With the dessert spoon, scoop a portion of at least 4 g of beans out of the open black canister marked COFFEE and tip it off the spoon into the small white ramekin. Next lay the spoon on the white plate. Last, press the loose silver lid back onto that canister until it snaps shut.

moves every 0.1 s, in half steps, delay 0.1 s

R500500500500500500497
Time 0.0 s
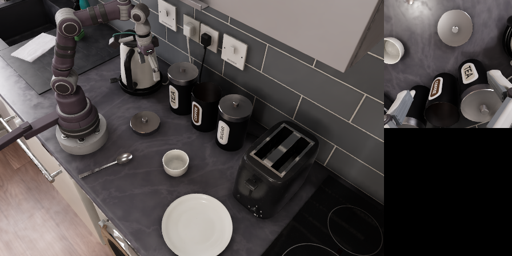C548 R471651443506600498450504587092e424606433

R497506493501500498500
R495514482502500497489
R491524470503500495500
R488534461503500492500
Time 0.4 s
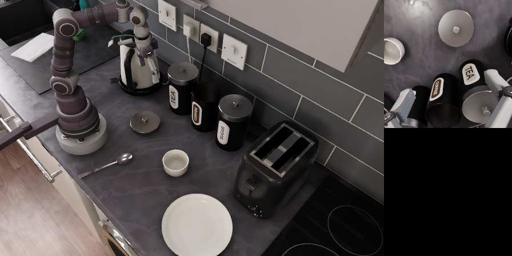C548 R471653441507600499450504587083e422606432

R482540454506500492500
R478548447507502490491
R472562431511502488500
R467576416511500483484
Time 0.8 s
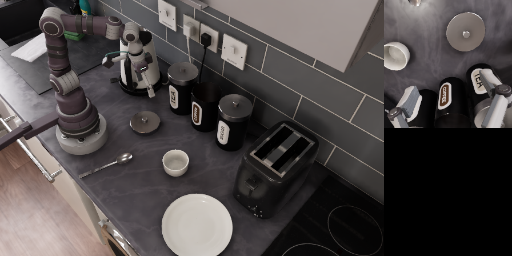C548 R468660432512599502451504587075e416604431

R463584408513500480500
R460586406513500480485
R455586405513502480500
R450584406512502479486
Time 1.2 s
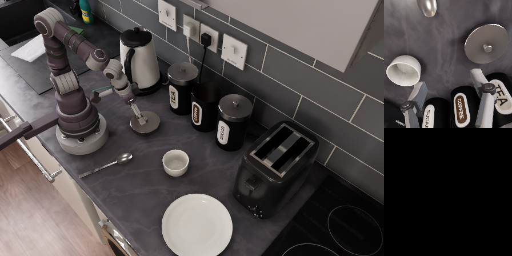C548 R461675416524597511451502587055e413604430

R438584413514500476500
R424582420515500474489
R408576433516500472500e484542391
R395568449517500471494e463554393
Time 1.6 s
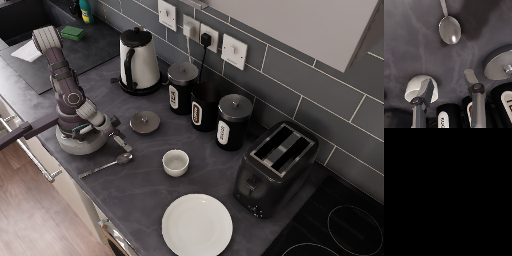C548 R450689401539590520452501588039e416607415

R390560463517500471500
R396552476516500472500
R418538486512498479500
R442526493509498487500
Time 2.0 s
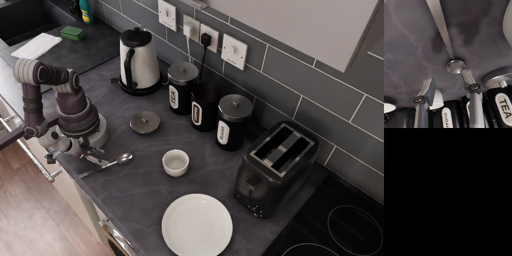C548 R432699395555579528454500589035e407617397

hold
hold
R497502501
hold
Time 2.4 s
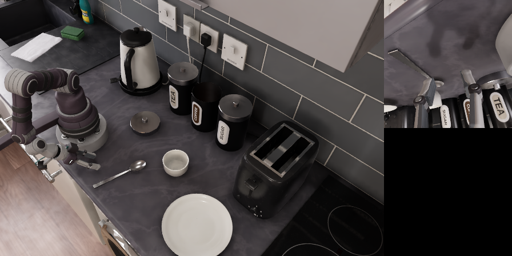C548 R427702394558576531453500588035e402623393

hold
R510498492501498498503
R522498481502496497506
R545496465503494495500
R559496455506492492500
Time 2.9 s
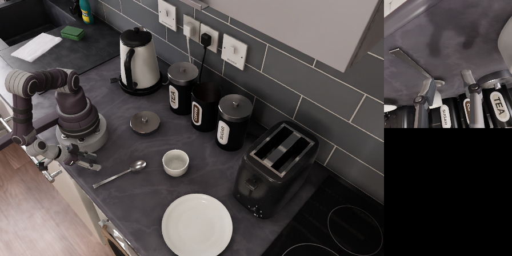C548 R429701393558575532452500588035e402623393

R558500460504494491496
R544504470503496492500
R527504482
hold
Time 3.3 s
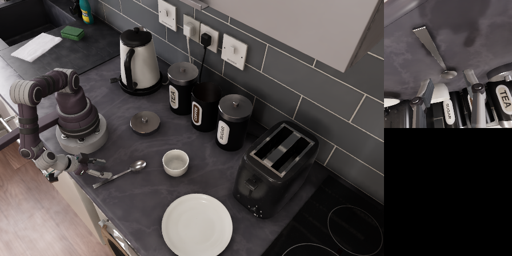C548 R438701386560572536448499586041e404628389

hold
hold
hold
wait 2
R500510500
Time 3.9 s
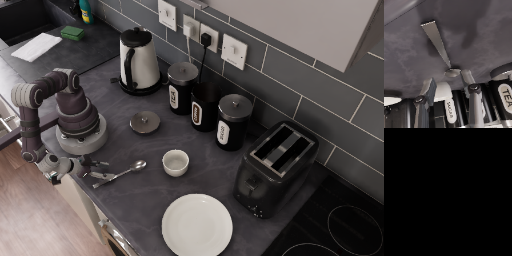C548 R439702385560571537448500586034e405629389

R500522500
R500536500
R500544500
R500540500
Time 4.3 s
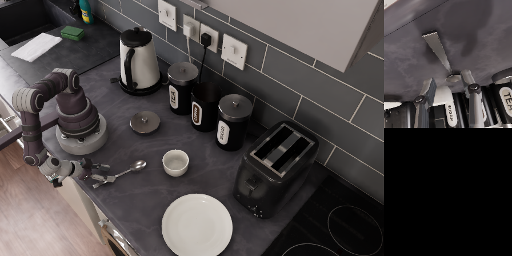C548 R440706385560571537448500586034e405631388

R500530500
R500516500
hold
hold
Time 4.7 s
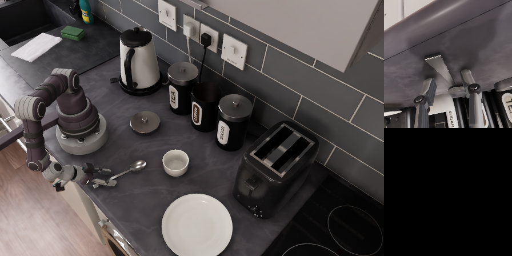C548 R440711385560571537448500586034e405636386

R500502500500500500490
R500500500500500500490
R500500500500500500490
R500502500500500500490
R500502500500500500474
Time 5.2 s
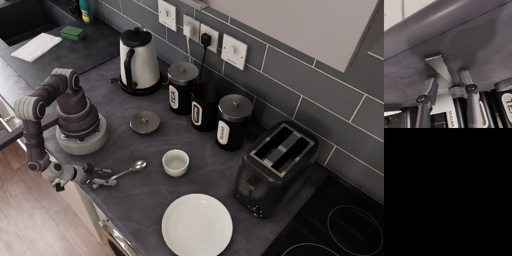C548 R440711385560571537448500586026e405636386

hold
hold
hold
R502502501
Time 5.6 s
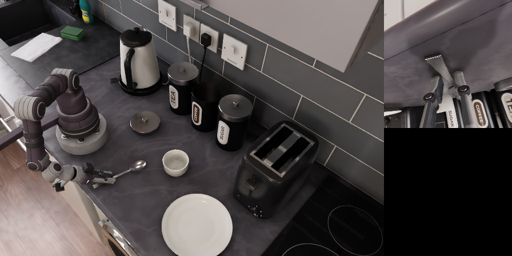C548 R439711385560571537448500585010e405636386

hold
hold
hold
R502488501
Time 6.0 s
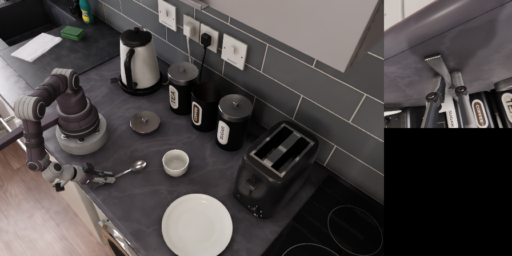C548 R439711385560571537448500586009e405636386

R503472502
R516444508500496500500
R534424518500492500500
R560414533500484500500
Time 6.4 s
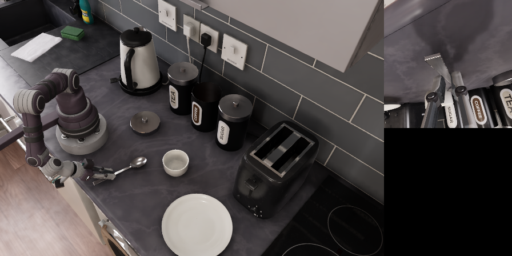C548 R441704386560571537447500585009e405632387

R579414543500478500500
R594418551500476500500
R597418553500474500500
R599420554500474500500
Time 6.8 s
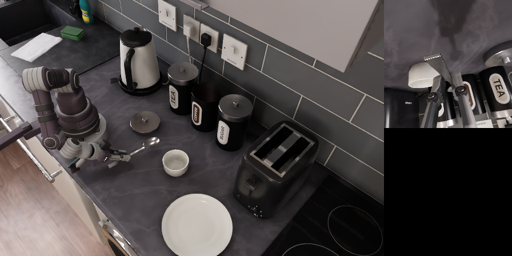C548 R455690393554572544437500578009e412621394

R599420554501474498500
R601422558502476497500
R601426561502478497500
R602440571502480497500
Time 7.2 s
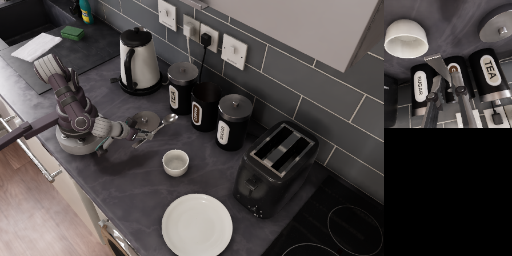C548 R472676403546572552426500567009e419616399

R601454580504482498500
R598470590504486498500
R597480596502490497500
R595486600502492497500
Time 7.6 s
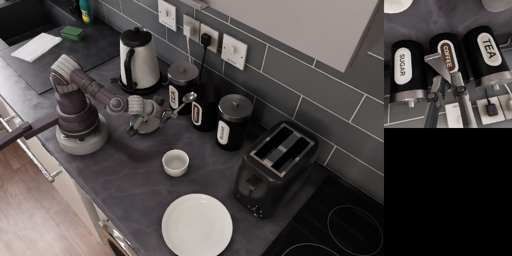C548 R490668417540571557419499558009e428618401

R593490598502492497500
R586496591502494497500
R577502578502494497500
R554516553
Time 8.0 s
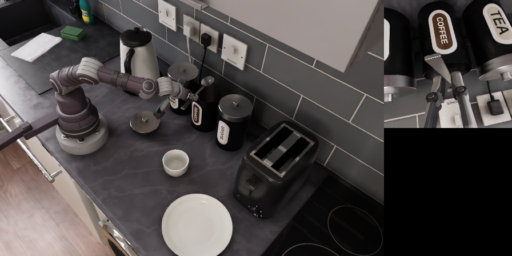C548 R505667435538570560416500554009e440623407

R530528527
R511534509
R503530502
hold
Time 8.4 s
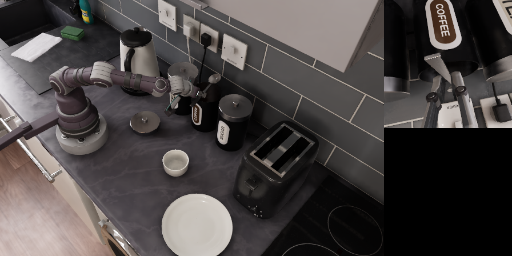C548 R510671440538570561415500553009e446629410

hold
hold
hold
R500502500500500500519
hold
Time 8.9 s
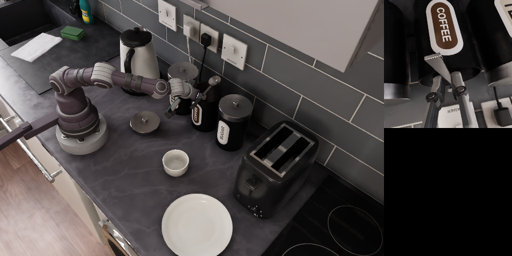C548 R511673440538570561415500553009e446629410

hold
hold
hold
hold
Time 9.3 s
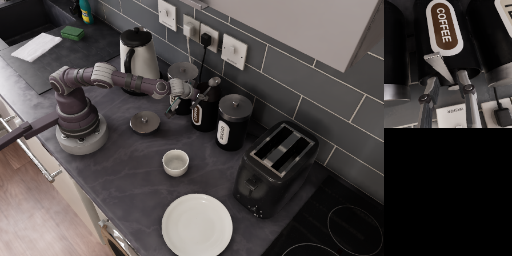C548 R511673440538570561415500553028e446629410

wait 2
R498488496
R495476489501498498500
R486470481501494484500
R477472473501488467500
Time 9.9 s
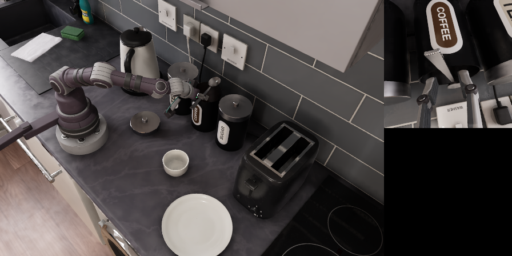C548 R510671439538570561415500553028e446629410

R472482467499484451500
R468490464498482441500
R468496464496482435500e465486474
R468500464492484432500
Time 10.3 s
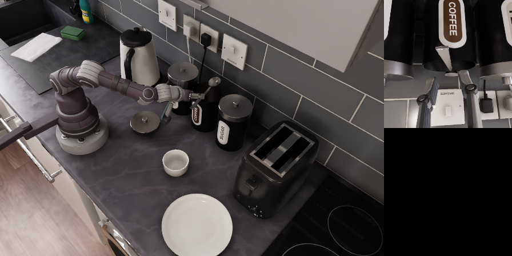C548 R507667435547561564414518547028e439624405

R471502468488488432500
R475506473485492432500
R478510478481494432500
R482516481477496434497
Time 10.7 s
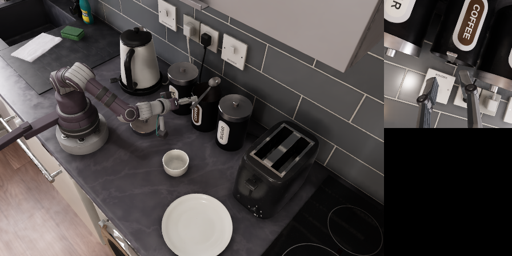C548 R501668428565538566428559536028e434624400

R486520486471500435500
R487524491467504437500
R491526496464508439500
R492528497464510442500
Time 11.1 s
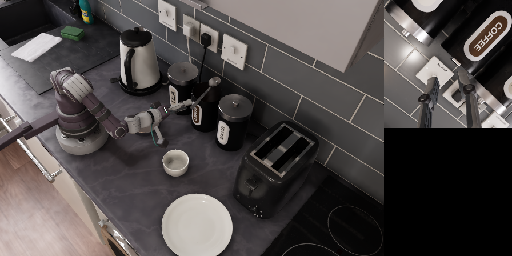C548 R498671425576520562457587525025e433629396

R495526497465510448500
R495524497470510456500
R494518498477508466500e495546482
R496510499484506477500e493534486
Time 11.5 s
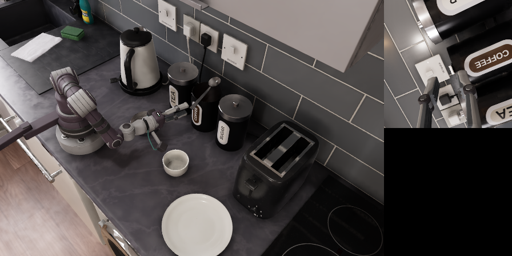C548 R496675425584505554489599507025e434638392

Re492520490
R500502500496502495500
hold
hold
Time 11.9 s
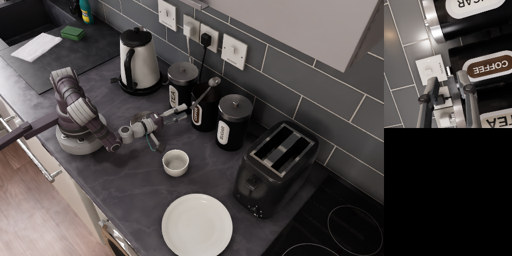C548 R496677425586500552500600500025e433643390

hold
R507500504
R515500510
R523500516
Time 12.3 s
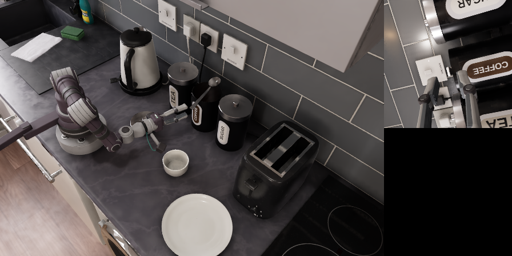C548 R497677425586500552500600500025e433643390

R528500516
R526500515
R523500513
R513498509
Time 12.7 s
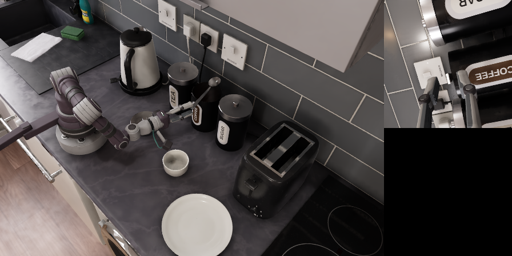C548 R501677427586500552500600500025e436644392

hold
R502500501
R500500500500500500475
hold
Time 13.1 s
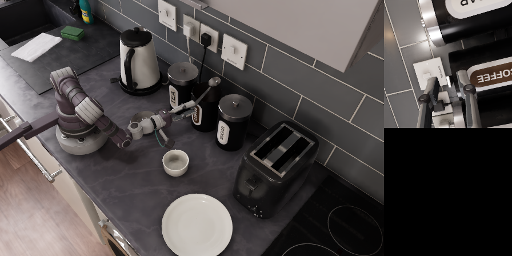C548 R502677429586500552500600500025e437644393

R500500500
hold
hold
hold
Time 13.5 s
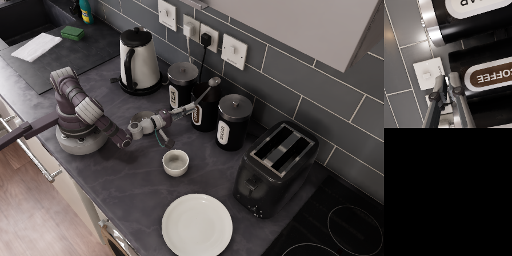C548 R502677429586500552500600500003e437644393

hold
hold
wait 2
R499486497
R494470491496500502500
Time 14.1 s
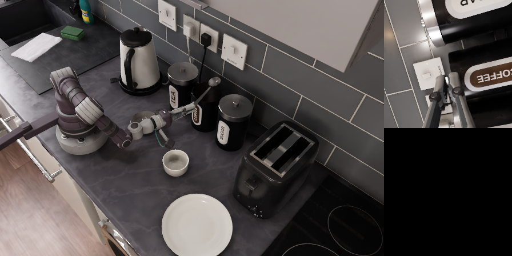C548 R502677429586500552500600500003e437644393

R480452469486502510500
R464442449474504517500
R461440447467504521500
R467444459463506523500
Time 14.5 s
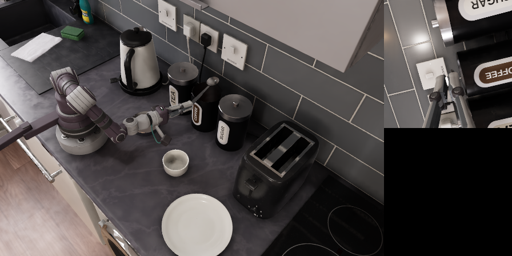C548 R500671425586506551496600495003e433633393

R482454483462506525500
R495464504463506526500
R504472519463506526500
R511476527463504526500
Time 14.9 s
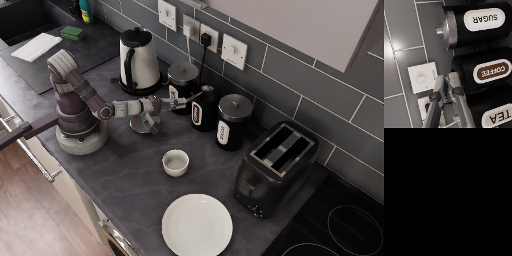C548 R495661420584532543480593471003e425614405

R515478532463504526500
R517482533463504526500
R520484535463504526500
R522488536463504526500
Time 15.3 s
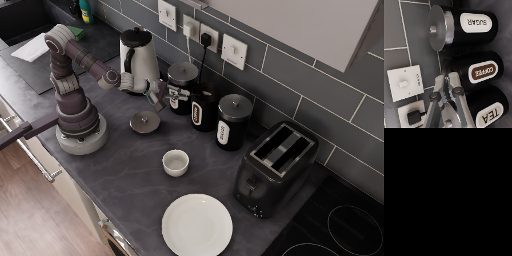C548 R498657425578554531464580451003e422607418

R524492536463502526500
R526496537463502526500
R528502538463502526500
R528508538463502526500
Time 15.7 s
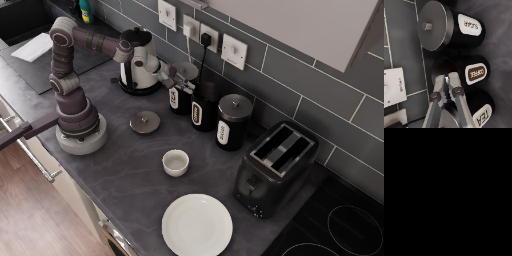C548 R502656431568572515452559435003e424607424

R527520535465500527500
R525534534465500527500
R522546532470500523500
R518552527476500518500
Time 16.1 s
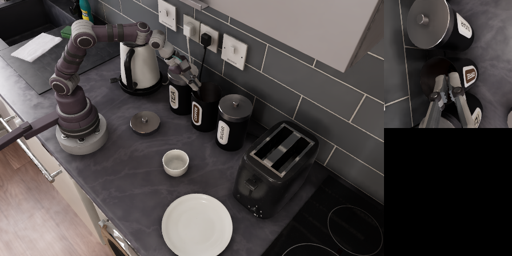C548 R507659437555583498444535425003e435611429

R512548518
R508540513499500502500
R506526509509500494500
R506516509515500488500
